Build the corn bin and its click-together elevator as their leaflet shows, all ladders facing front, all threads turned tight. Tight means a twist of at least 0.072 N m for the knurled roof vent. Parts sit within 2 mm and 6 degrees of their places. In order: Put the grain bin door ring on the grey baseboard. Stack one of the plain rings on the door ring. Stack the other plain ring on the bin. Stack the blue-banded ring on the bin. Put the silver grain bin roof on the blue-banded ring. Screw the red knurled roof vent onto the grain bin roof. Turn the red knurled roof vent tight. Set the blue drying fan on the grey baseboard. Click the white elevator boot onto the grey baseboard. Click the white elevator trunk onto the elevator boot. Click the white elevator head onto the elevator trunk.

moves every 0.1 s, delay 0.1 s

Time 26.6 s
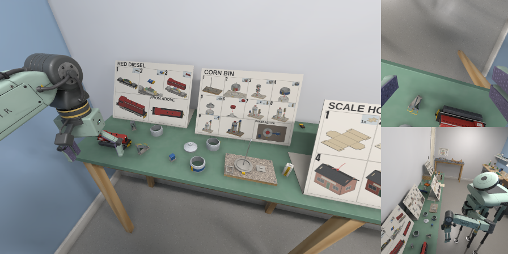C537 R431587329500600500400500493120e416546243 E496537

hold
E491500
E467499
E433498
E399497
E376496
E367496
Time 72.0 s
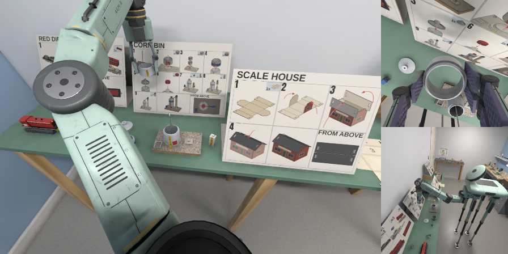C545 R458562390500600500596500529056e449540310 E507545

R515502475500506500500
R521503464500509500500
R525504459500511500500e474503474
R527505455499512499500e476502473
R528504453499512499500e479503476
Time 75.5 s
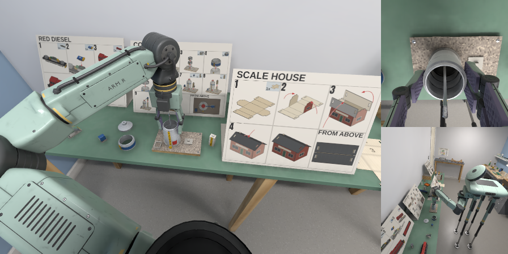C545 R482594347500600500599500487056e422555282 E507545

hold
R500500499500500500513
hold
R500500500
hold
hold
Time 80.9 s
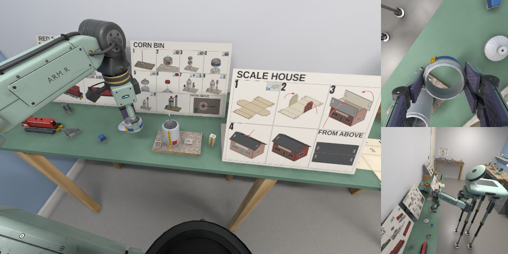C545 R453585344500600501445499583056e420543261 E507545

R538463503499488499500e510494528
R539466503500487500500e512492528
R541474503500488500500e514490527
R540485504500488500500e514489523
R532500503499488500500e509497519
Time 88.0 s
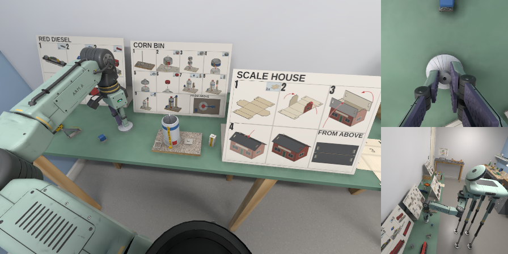C545 R430608367500600500423500563015e419562279 E507545

hold
hold
hold
hold
R500484500
R502469499e505482501
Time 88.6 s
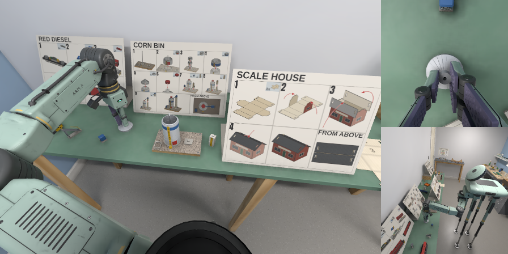C545 R430608367500600500423500563015e419562279 E507545

R514461495500499500500e506477499
R527460490e506476497
R536462486500499500500
R540464484
R542465483500499500500
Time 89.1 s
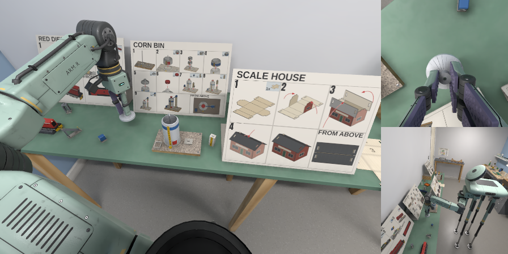C545 R440589363500600500422500563015e422551278 E507545

R543465483e509478499
R544467483499499499500e511476500
R545468482499498499500e511480503
R546471481e509486506
R545477482e508494511
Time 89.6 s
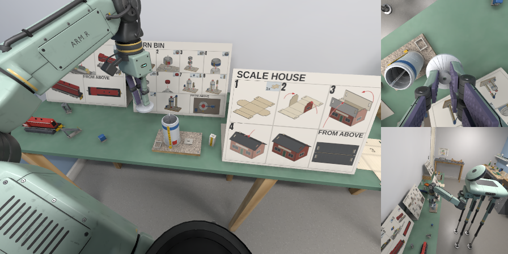C545 R465570353499600501420499561015e427538278 E507545

R542488483499499499500
R533502486
R520514492
R507520497
R501515500500499499500
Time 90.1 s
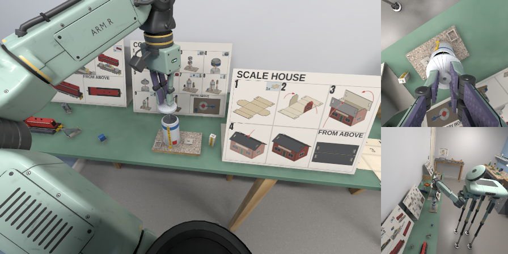C545 R482568347500600500420500560015e428539281 E507545

hold
hold
hold
R499504500
R499507500500501500500
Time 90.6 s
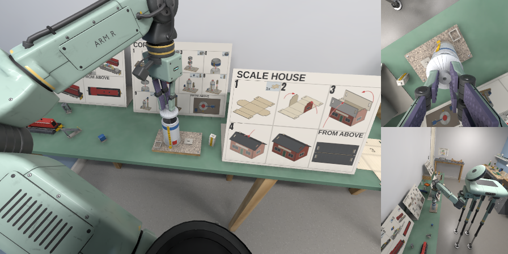C545 R482572346500600500419500559015e427540281 E507545

R499508500
R500508500
R500507500e500499499
R500505500
R500504500
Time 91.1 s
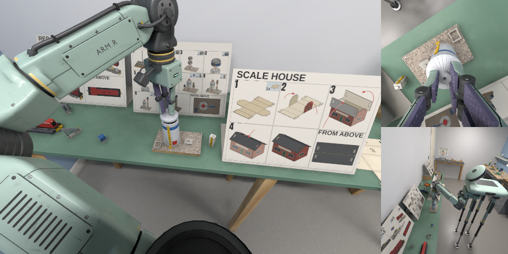C545 R482575347500600500420500560015e427541280 E507545

R500504500
R500505500
R500505500
R500505500
R500505500
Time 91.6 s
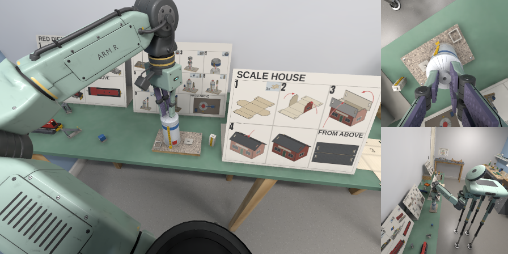C545 R482578347500600500420500560015e426543280 E507545

R500505500
R499504500
R499502500
hold
hold
R500500500500500501514
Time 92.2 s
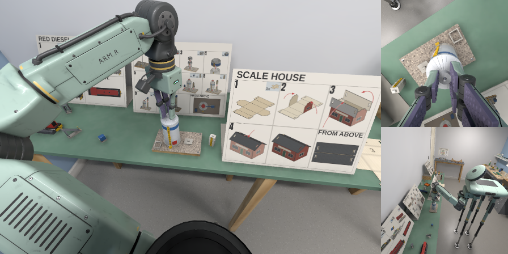C545 R482580347500600500420500560015e425544280 E507545

hold
hold
hold
hold
hold
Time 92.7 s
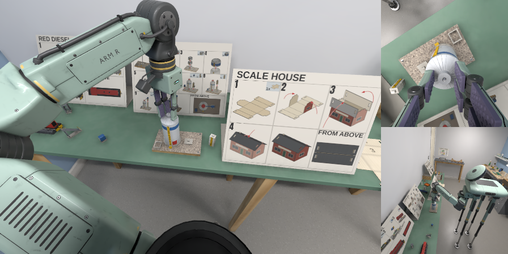C545 R482580346500600500420500560029e426543280 E507545

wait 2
R500489501500498500500
R500477505500495500517
R499476517500491500500e512484509
R497481531500488500500e517485517
R496486542500486500500e521488525
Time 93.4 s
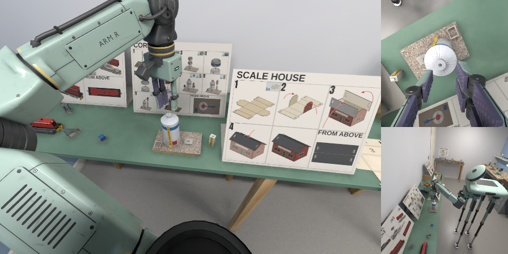C545 R481571353500600500413500550041e430538284 E507545

R496487548500485500500e524491530
R496489549501486500500e526492531
R496489550501486500500e529494532
R496490547501486500500e530496531
R497491543501488501500e530498529
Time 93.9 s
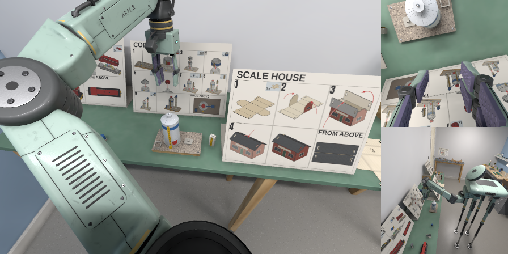C545 R479565376501600499404501528046e442535298 E507545

R497493534501490501500e526499524
R498495524501493501500
R499497513
hold
hold
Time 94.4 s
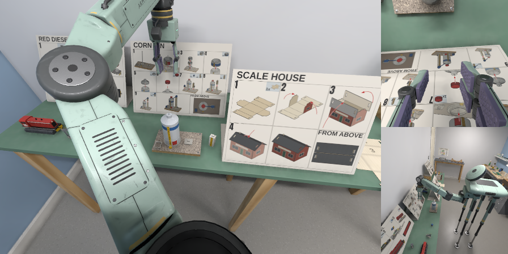C545 R478562390500600499401500515046e454535310 E507545

R499501500501500500500
hold
R500500500
B500499500
B500497500
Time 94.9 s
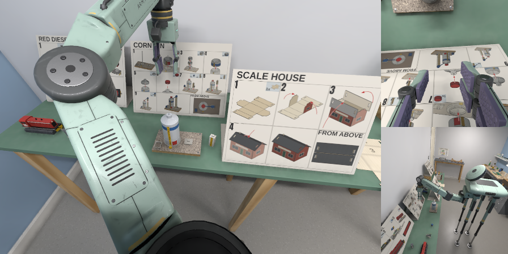C545 R478562390500600500401500515046e454535309 E507545

B500494500
B501492500
B501490500
B501487500
B501485500
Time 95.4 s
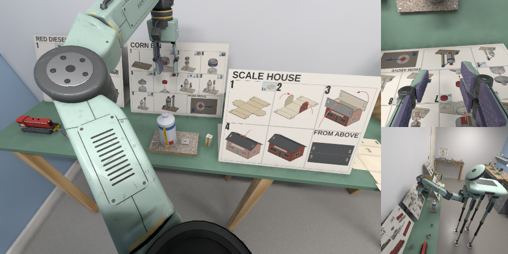C545 R478562389500600500401500515046e454535309 E507545

B502482499
B502480499
B502478500
B502477500
B502475500
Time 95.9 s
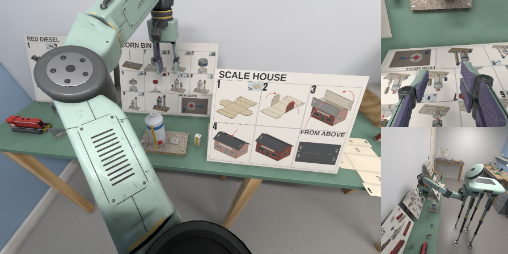C545 R478562390500600500401500515046e454535309 E507545

B502473500
B503470500
B503468499
B503466499
B503464499
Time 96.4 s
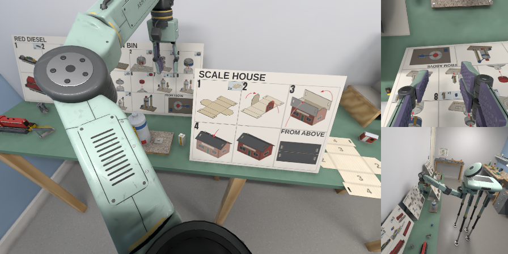C545 R478562389500600500401500515046e454535309 E507545

B503463500
B503462500
B504460499
B504460499
B504458499
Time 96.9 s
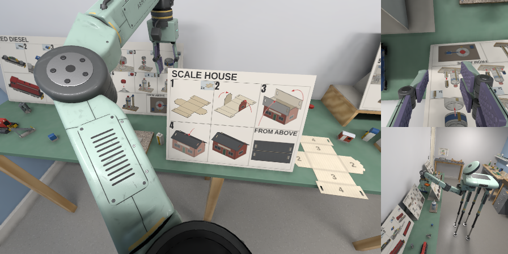C545 R478562390500600500401500515046e454535309 E507545

B503457500
B504457500
B504456499
B504454499
B504454499
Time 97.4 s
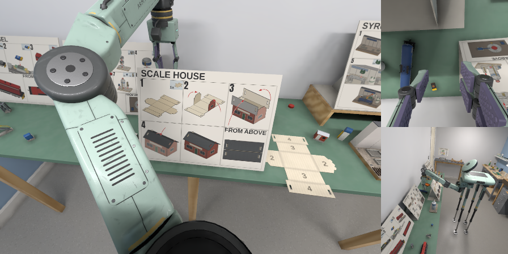C545 R478562389500600500401500515046e451534309 E507545

B504454500
B504453500
B504453499
B504452499
B504452499
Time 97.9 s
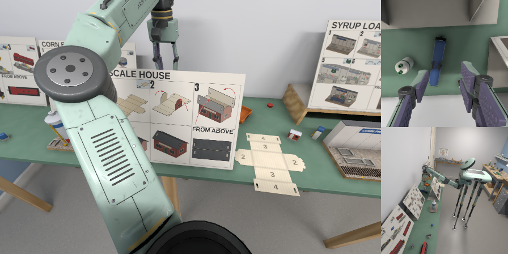C545 R478562390500600500401500515046e454535309 E507545

B504453499
B504453499
B504454500
B504453500
B504454499
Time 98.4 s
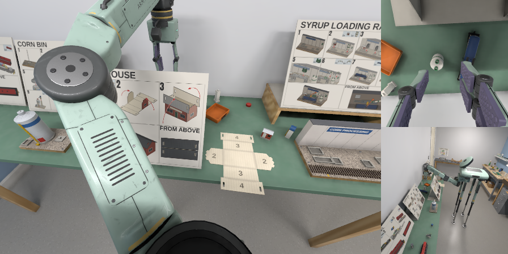C545 R478562390500600500401500515046e454535309 E507545

B504454499
B504455499
B504456500
B504457500
B504459499
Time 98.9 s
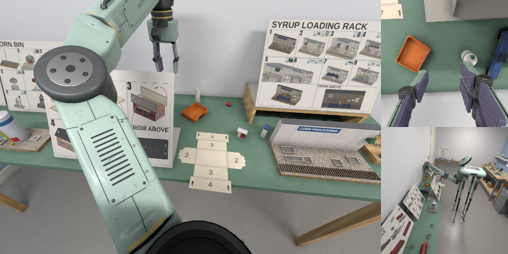C545 R478562390500600500401500515046e451535309 E507545

B504460499
B503461499
B503462500
B503464500
B503466500
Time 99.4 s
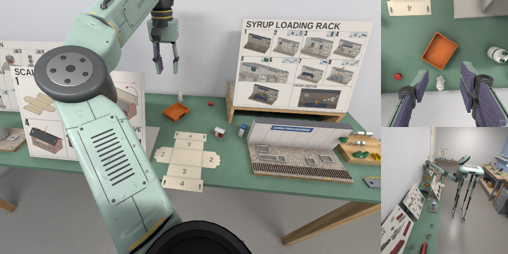C545 R478562390500600500401500515046e452535309 E507545

B503468499
B503469499
B503471499
B502473500
B502475500
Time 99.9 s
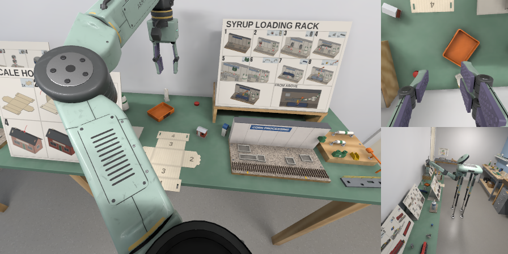C545 R478562390500600500401500515046e452535309 E507545

B502477500
B502479500
B502481500
B501483499
B501486499
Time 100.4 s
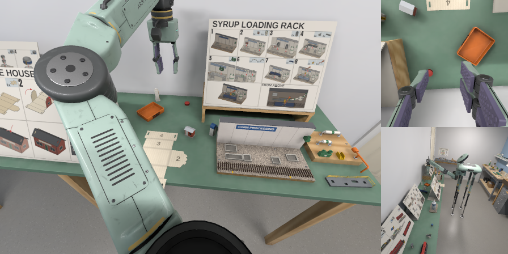C545 R478562390500600500401500515046e453535309 E507545

B501489500
B501491500
B501493500
B500495500
hold
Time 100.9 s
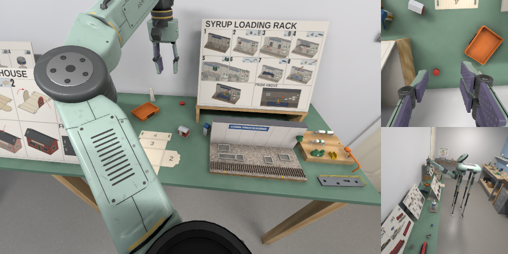C545 R478562390500600500401500515046e453535309 E507545

hold
hold
hold
hold
R503514506500495500500
R506529513500490500500
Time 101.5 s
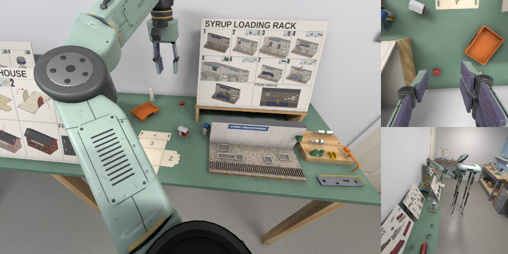C545 R478562390500600500401500515046e454535309 E507545

R509542519500486500500
R510547522500484500500e504519514
R511551523500483500500e506521515
R511550524501483500500e508522517
R511550524501484499500e508525516
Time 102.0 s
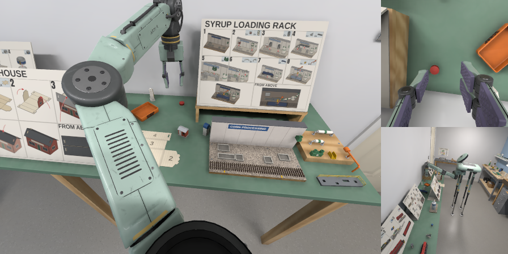C545 R482583399500600499400500491046e455544316 E507545

R511545522501485499500e510522515
R508537515501487500500e507517511
R506527508501489501500e503512506
R503514503e500506502
hold
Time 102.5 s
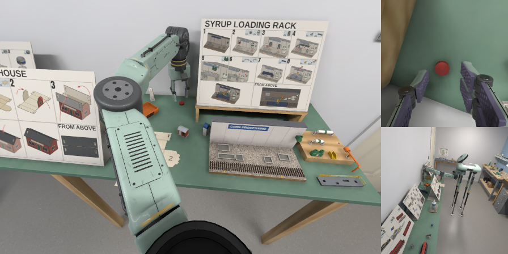C545 R487606408500600500407500464046e460555323 E507545

R500500500500500500500
hold
hold
R500507500
R501513500
R501515500
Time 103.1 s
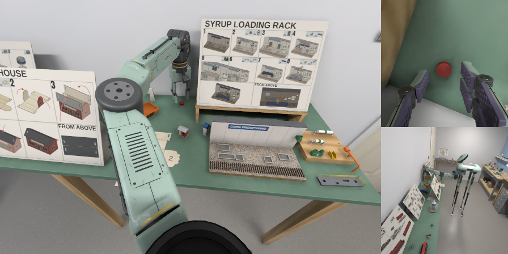C545 R488608409500600500407500464046e459556323 E507545

R501512500
R500507500
hold
hold
R500499500500500500475
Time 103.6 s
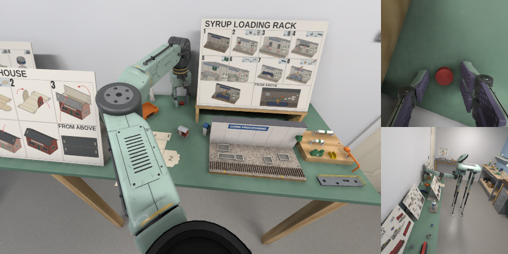C545 R488612409500600500407500464046e458558323 E507545

hold
hold
hold
hold
hold
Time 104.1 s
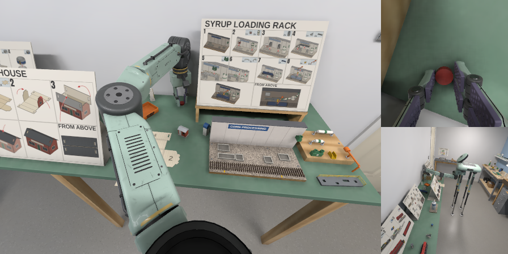C545 R488612409500600500407500464024e459558323 E507545

hold
hold
R500487500500499500500
R498473499500496500500e504485498
R490463494500488499500e498479492
R479463487500480499500
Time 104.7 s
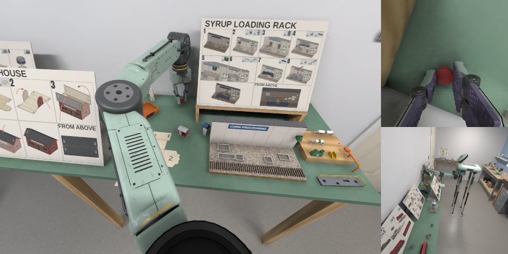C545 R487605408500600500408500460024e459553322 E507545

R471463483500477500500
R468464481499477500500
R467464480499477500500
R467465480500478500500e487478480
R468467481500480500500
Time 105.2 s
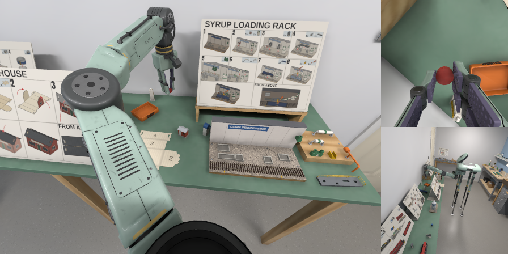C545 R473587400501600500429501429024e452545314 E507545

R471469483499481500500
R477476486499485500500
R484483490500490500500
R492492495500494500500
hold
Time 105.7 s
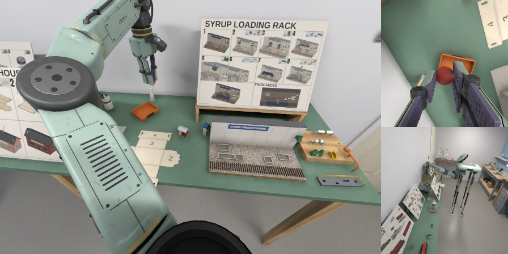C545 R460573392501600501454501411024e447537305 E507545

hold
R500500500
hold
hold
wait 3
R499500500 B500502500
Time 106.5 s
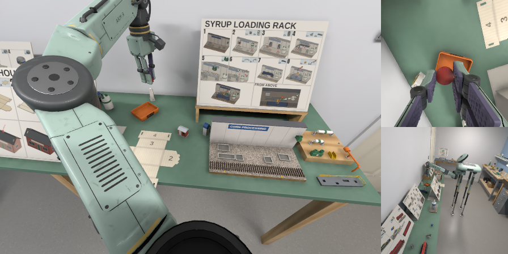C545 R459572391500600500456501410024e447537305 E507545

B500505500
R499500500 B499508500
B499510500
B499512500
B499514500
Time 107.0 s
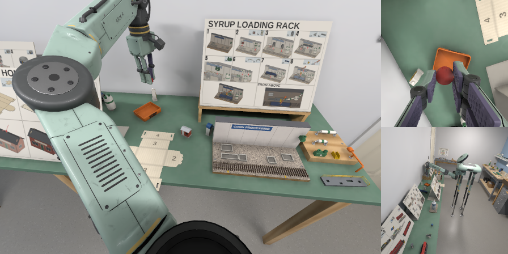C545 R459572391500600500456501410024e448537305 E507545

B498516500
B498519500
B498521501
B498523501
B498526500
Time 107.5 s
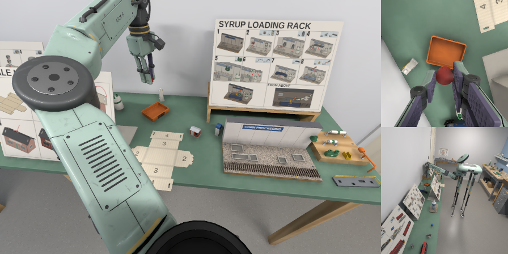C545 R459572391500600500456501410024e447537305 E507545

B497528500
B497529500
B497531501
B497533500
B497535500
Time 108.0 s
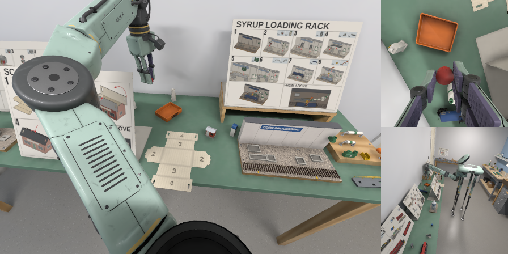C545 R459572391500600500456501410024e449537305 E507545

B497537500
B496537501
B496539501
B496541501
B496542500
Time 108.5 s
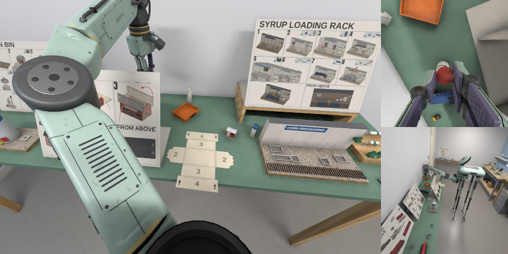C545 R459572391500600500456501410024e449537305 E507545

B496544500
B496544500
B496544501
B496546501
B496546500
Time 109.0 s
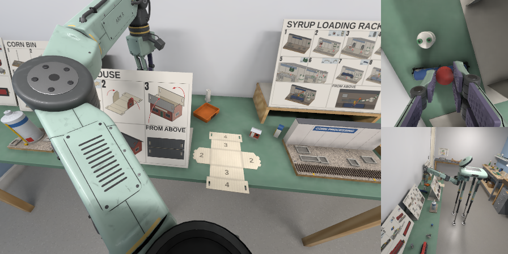C545 R459572391500600500456501410024e449537305 E507545

B496547500
B495547500
B495548501
B496548501
B496547501
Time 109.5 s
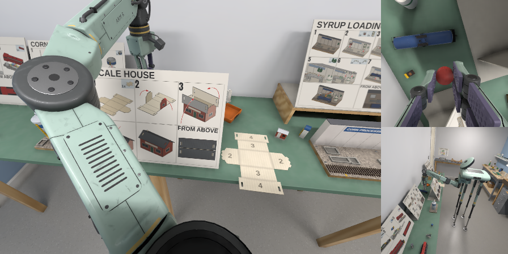C545 R459572391500600500456501410024e447537305 E507545

B496546500
B495547500
B495546501
B496546501
B496545500
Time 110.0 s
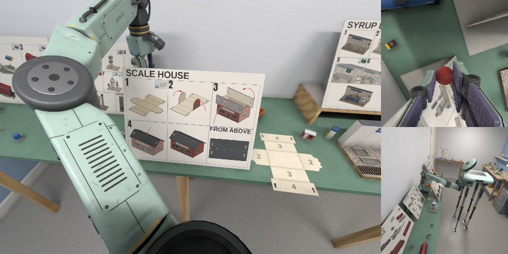C545 R459572391500600500456501410024e450537305 E507545

B496545500
B496543501
B496542501
R501500500 B496542500
B496541500
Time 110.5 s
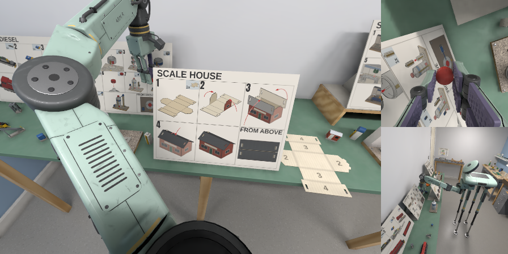C545 R459572391500600500456501410024e449537305 E507545

B496539501
B497538501
B497536500
B497534500
B497533500
